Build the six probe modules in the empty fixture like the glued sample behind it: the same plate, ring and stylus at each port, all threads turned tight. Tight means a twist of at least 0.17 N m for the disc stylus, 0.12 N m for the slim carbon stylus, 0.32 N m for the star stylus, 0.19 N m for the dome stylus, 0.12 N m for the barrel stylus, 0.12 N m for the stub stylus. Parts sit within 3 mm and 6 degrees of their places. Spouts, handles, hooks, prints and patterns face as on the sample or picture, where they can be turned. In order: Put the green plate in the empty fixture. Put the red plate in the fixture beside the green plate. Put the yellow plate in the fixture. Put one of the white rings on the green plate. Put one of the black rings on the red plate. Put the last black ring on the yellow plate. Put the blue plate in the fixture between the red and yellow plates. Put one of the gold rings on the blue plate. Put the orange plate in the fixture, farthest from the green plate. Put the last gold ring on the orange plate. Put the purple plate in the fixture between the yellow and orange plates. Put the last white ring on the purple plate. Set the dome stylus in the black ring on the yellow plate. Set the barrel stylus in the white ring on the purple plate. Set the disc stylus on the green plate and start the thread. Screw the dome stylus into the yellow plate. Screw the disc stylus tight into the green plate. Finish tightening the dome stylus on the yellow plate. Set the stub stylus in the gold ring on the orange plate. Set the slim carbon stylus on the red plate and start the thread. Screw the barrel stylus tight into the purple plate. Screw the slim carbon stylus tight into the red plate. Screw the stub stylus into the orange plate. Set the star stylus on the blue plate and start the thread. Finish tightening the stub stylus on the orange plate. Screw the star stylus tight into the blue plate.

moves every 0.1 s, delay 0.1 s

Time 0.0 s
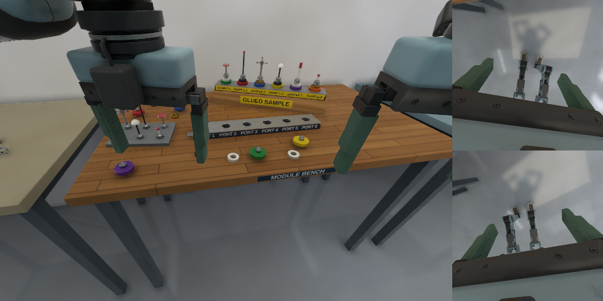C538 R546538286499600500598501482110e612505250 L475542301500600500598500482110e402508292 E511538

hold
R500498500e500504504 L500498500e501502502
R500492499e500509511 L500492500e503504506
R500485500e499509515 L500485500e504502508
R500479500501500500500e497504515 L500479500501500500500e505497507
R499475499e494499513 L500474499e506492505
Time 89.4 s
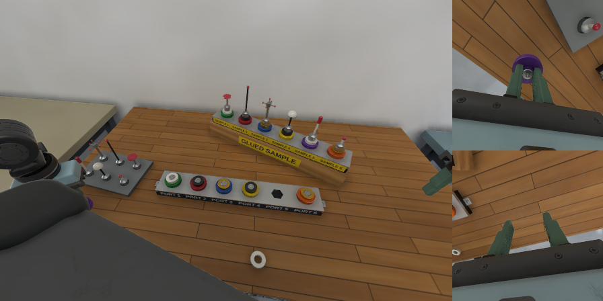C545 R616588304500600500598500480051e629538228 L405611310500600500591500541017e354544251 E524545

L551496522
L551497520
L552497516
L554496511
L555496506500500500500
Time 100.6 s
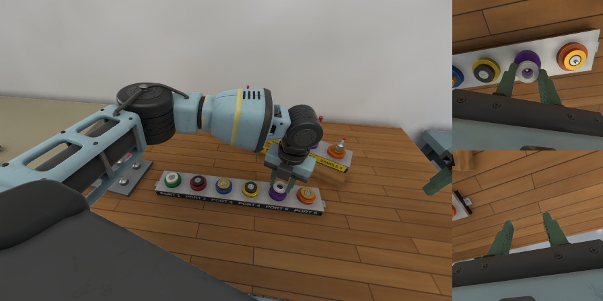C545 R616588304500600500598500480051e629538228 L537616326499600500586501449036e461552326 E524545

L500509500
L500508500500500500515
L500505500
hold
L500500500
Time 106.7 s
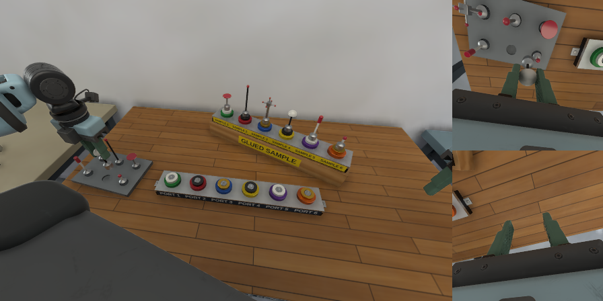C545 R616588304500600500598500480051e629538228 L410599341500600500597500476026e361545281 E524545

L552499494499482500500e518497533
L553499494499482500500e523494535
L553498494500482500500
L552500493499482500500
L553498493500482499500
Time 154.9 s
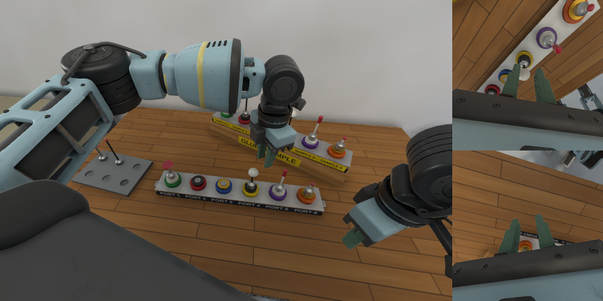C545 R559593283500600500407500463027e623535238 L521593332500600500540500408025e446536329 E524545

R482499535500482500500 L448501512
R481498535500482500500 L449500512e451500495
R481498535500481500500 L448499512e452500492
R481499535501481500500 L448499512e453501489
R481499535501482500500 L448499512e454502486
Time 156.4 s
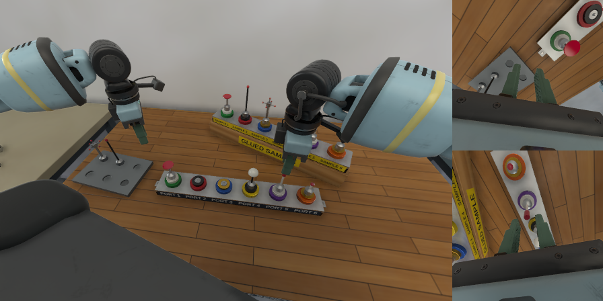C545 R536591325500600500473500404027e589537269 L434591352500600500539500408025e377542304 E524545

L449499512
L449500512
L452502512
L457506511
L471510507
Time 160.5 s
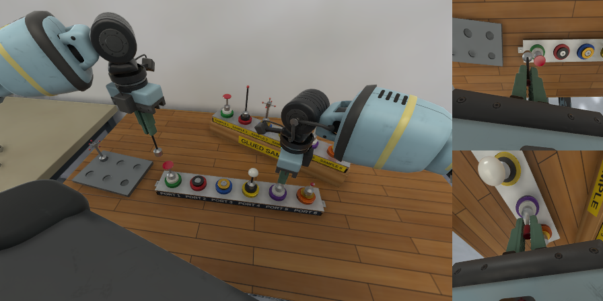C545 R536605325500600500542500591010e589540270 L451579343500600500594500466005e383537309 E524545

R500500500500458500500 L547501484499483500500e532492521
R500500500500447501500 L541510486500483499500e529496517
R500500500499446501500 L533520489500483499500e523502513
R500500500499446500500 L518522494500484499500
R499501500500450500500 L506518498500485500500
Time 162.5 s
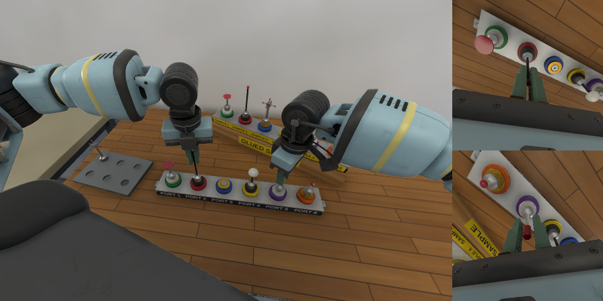C545 R536605326500600500442500418019e590544270 L476597335500600500600500508005e400540321 E524545

R500500501499446500500 L499503500500544499500
R500500500499445500500 L499503500500552500500
R500500500499446500500 L500503500500553500500e502502501
R500500501499446501500 L500503500500553500500
R500500501499446501500 L499503500500553500500
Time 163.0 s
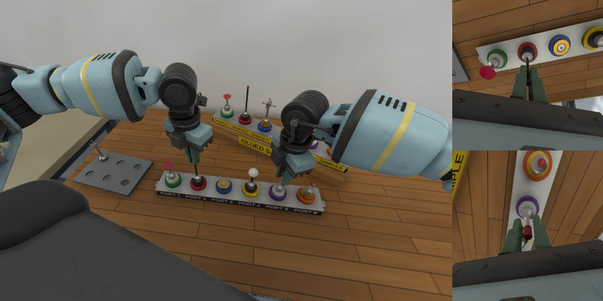C545 R536605325500600500540500408019e589544270 L476597335501600500578500437005e400540321 E524545

R500500500500446500500 L499503501500553500500e501500500
R500501500500446500500 L499503501501553500500
R500500500499446500500 L500503501501553500500
R500501501499446500500 L500502501501553501500
R500500501499446500500 L500502501501553501500e501499501
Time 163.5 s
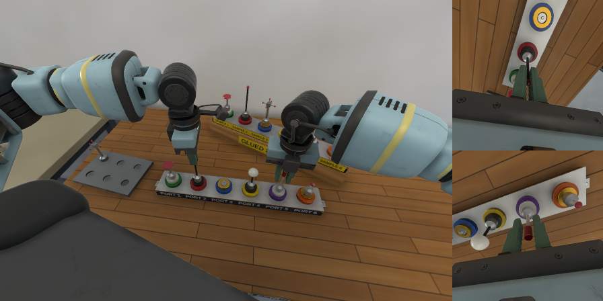C545 R536605326500600500599500487019e590545270 L476597335501600500490500401005e400541321 E524545

R500500500499449500500 L499502501501553500500
R500500500500464500500 L499502501501553500500
R500500501500486500481 L500502501501553500500e500500500
R500500501500516500500 L500502501501553500500
R500501500501542500500 L500502501501553500500
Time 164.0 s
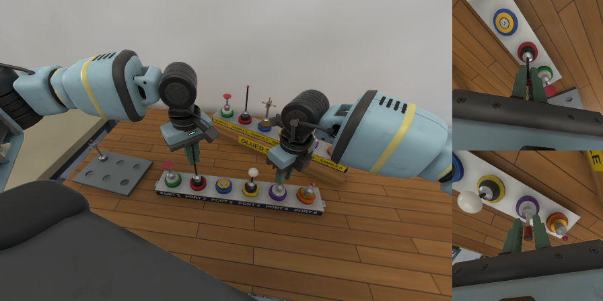C545 R536605326500600500583500556019e590546270 L476597335500600499411500455005e400541321 E524545

R500501500501553500500e501497500 L500502501501553499500e500501500
R500500500500554500500 L500502501501553499500
R500499501500554500500 L500502501501553499500
R500500500500554500500 L500502501501553499500e498500499
R500500500501554500500 L500502501501552499500
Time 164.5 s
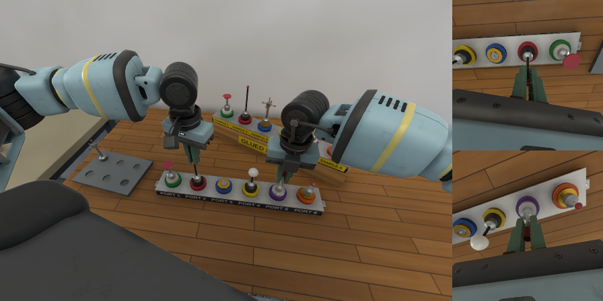C545 R536605325500600500595500468010e590545270 L476597335500600500414500550005e400541321 E524545

R500500500501554500500 L500502500501550500500
R500500500500554500500 L500502500501535500500
R500500501500551500500 L499502501500518500500
R500500501500531500500 L499502501500507500500
R500500500501511500500
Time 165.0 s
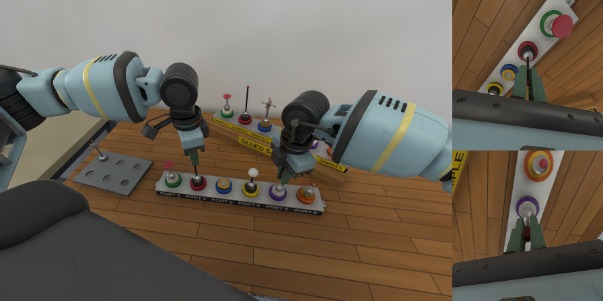C545 R536605326500600500524500403010e590545270 L476597335500600500468500595005e400542321 E524545

hold
R500500501500500500500
hold
hold
R499500500501523499500 L500502501500477500511e500497500
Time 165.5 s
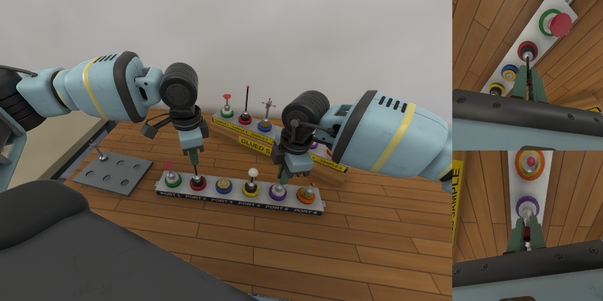C545 R537606326500600500514500401010e590545270 L476597335500600500470500595005e400542321 E524545

R500500500501546499500 L500502501500454500500
R500500501501553500500e500496500 L499501500500446500500
R500500501501553500500 L499500500500447500500
R500500500501554500500 L500500500500447501500
R500500500501555500500 L501500500499446501500e502498501
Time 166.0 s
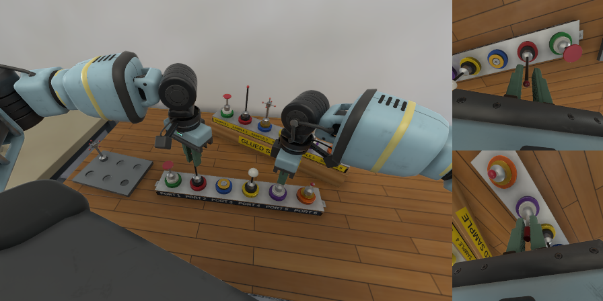C545 R536605325500600500443500418010e589544270 L476598335500600500413500550016e400542321 E524545

R500500501501554500500 L501500500499446500500
R500500501501554500500 L500500500500446500500
R500500501501554499500 L499500500500446500500e501498500
R500500501501554499500e499495500 L500500500499446500500
R500500500501554500500 L500500500499446500500
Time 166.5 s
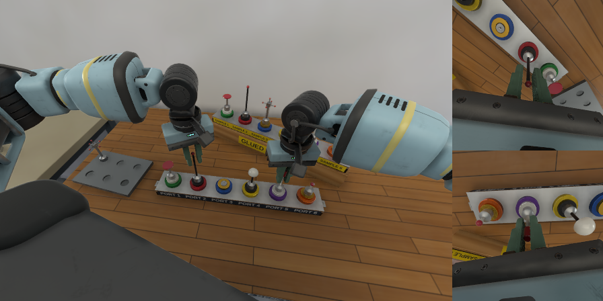C545 R536605325500600500400500506010e589543270 L476598335500600500412500452016e400541321 E524545

R500500500501555500500 L500500500500446500500
R500501500501555500500 L500500500500446501500e499498500
R500500501501553499500 L500499501499447500500
R500500501500554499500 L500500500499446500500
R500500501500555500500 L500501500499446500500e500498500
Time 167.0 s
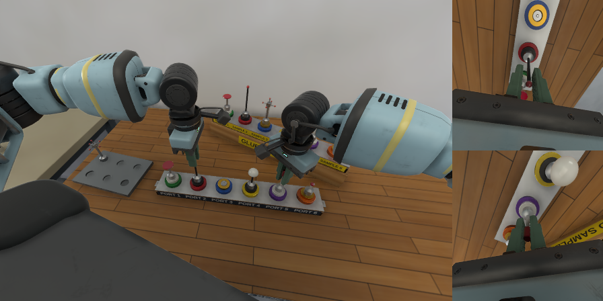C545 R536606325500600500454500589010e589542270 L476597335500600500495500400016e400540321 E524545

R500500500501554500500 L500500500500447500500
R500500500501551500500 L500499500499446501500
R500500500501534500500e499495500 L500500500499447500500
R500500500500513500510 L500501500500447500500
R500500500500484500509 L500500500500446500500
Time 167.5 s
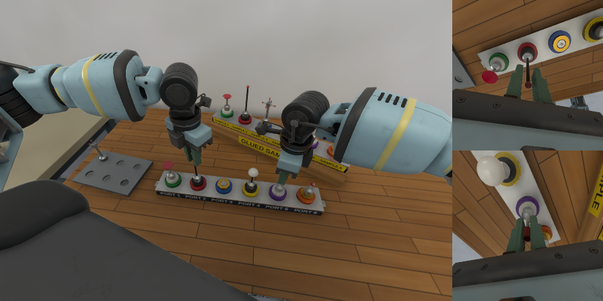C545 R536606326499600500541500591010e589541270 L476598335500600500583500444016e400540321 E524545

R500501500500459500500 L500500500499446500500e500497500
R500500500500448500500 L500500500499446500500
R500500500499446500500 L500500500499449500500
R500499500500446500500 L500500500500465500500
R500500500500446500500 L500500500500486500483
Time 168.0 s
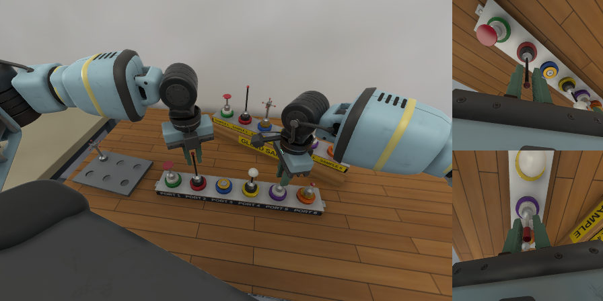C545 R536606326500600500474500597019e589542270 L476598335500600500592500540016e400539321 E524545

R500500500500446500500 L500500500500516500500
R500500500499445500500 L500500500500542500500e500498500
R500500500499445500500 L500500500501553500500
R500500500499446500500 L500500500501554500500
R500500500500446500500 L500500501501554500500e500500500
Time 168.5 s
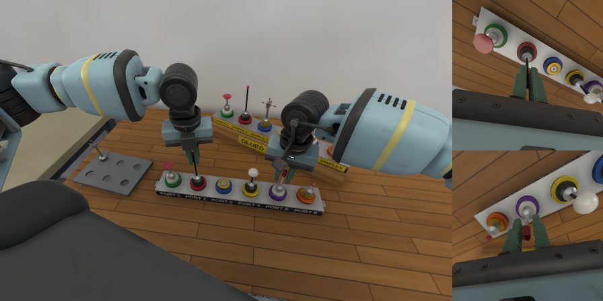C545 R536605326500600500404500528019e589543270 L476598335500600500600500503006e400539321 E524545

R500500500500446501500 L499500501501553500500
R500500500499446501500 L500500501501554500500
R500500500499446500500 L500500501501553500500
R500500501500446500500 L500500501501553500500e500498500
R500500500500446500500 L499500501501554500500
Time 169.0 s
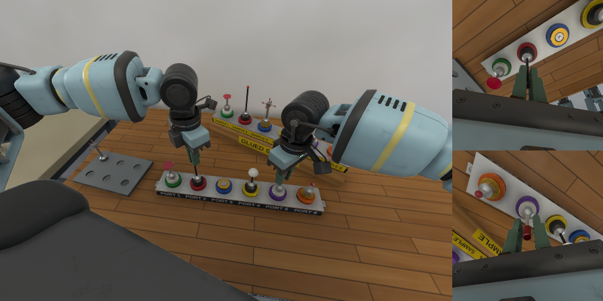C545 R536605326500600500427500432019e590544270 L476598335500600499555499416006e400541321 E524545

R500500500499446500500 L500500500502554500500
R500501500499447500500 L500500500502553500500
R500500500499446501500 L500500501501554500500e499498500
R500500500499445501500 L500500501501554500500
R500500500500446500500 L500500501501554500500
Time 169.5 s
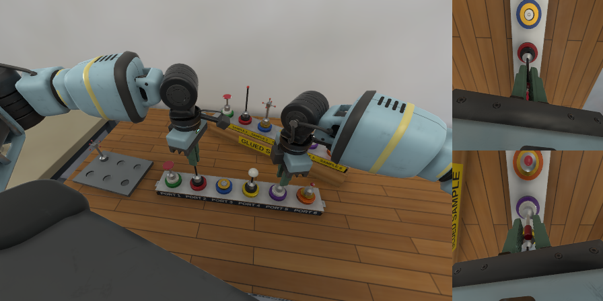C545 R536606326500600500520500402019e590545270 L476598335500600499457499410005e400541321 E524545

R500500500500447500500 L500500501501554499500
R500500500499446500500 L500500501501553499500e498498499
R500500500499446500500 L500500500502553499500
R500500500500446500500 L500500500502554500500
R500500500500446500500 L500500501501554500500
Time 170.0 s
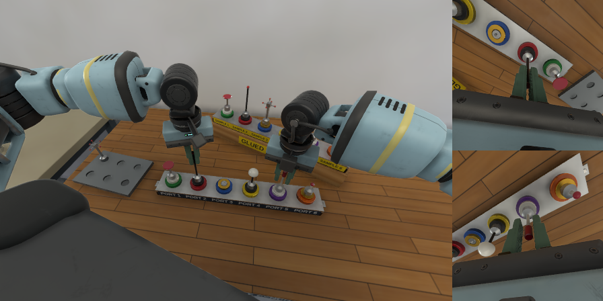C545 R536606326500600500594500467019e590546270 L476598335500600500401500489006e400541321 E524545

R500500501499446500500 L500500501501554499500e500500500
R500500501499449500500e499498501 L500500501501553499500
R500500500499465500500 L500500500501554500500
R500499500500486500481 L500500500501551500500
R500501500500516500500 L500501500501535500500
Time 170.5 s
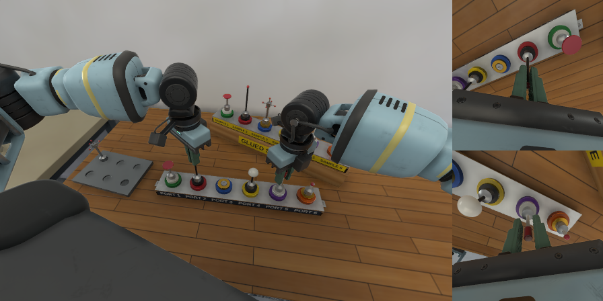C545 R536605326500600500584500554019e590545270 L476598335500600500439500579005e400542321 E524545

R500500500501541500500 L500500501500514500511
R500500500501553500500 L500500501500484500500e500497500
R500500500500554500500 L500500500500459500500
R500500500500554500500 L500500500500448500500
R500500500501554500500 L500500500500447500500e501499500
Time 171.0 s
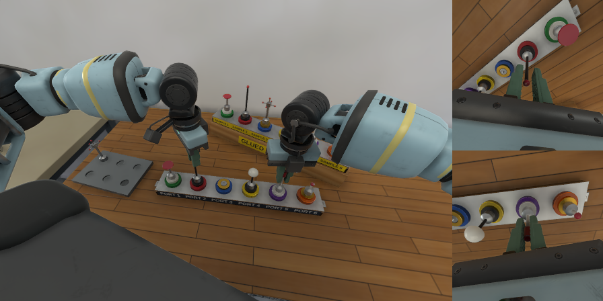C545 R536605325500600500599500488010e590545270 L476598335500600500440500580016e400542321 E524545

R500500500501555500500 L500500500499446501500
R500500500501554500500 L500500500499446500500
R500500500500554500500e499496500 L500501500500446500500e500497500
R500500500500550500500 L499500500500450501500
R500500500500532500500 L500499500499468500500
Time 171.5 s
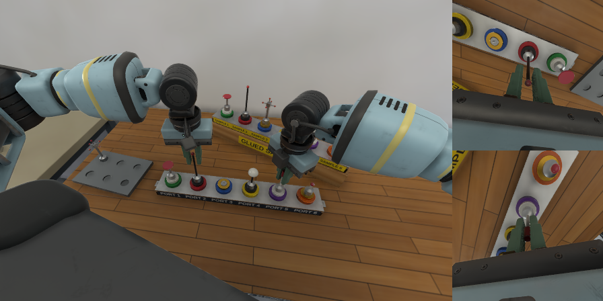C545 R537605326500600500541500409010e590545270 L476598335500600500400500491016e400541321 E524545

hold
L500500500500499500500
R499500500500500500500
hold
R500500500500504500500 L500500500500496500500
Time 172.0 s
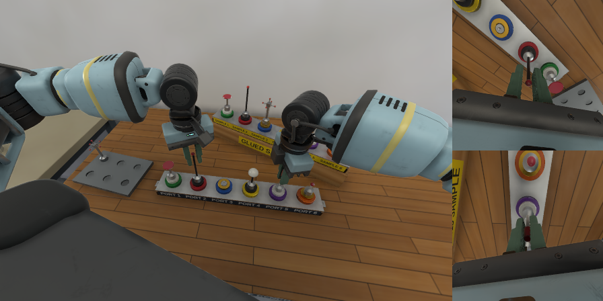C545 R537606326500600500514500401010e590545270 L476598335500600500407500464016e400541321 E524545

R500500500501523500500 L500500500500477500500
R500500500501543500500 L500500500500457500500
R500500501501552500500 L500500500500448500500e500497500
R500500501500554500500 L500500500499446501500
R500500501501554500500 L500500500499447500500
